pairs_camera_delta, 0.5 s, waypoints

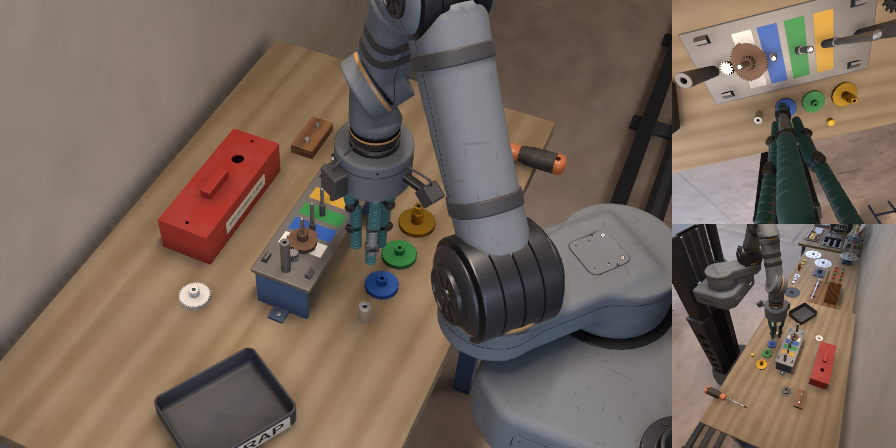R 47 29 1280, 0 67 75, -8 -74 66, 24. Base. Camera 1059, 0 -67 -74

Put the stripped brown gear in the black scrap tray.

position x=-79 y=-58 z=-43 rotation rx=-0.3 ry=+0.0 rz=+0.0 | base forward=+0 left=+0 turn_left=+0.0
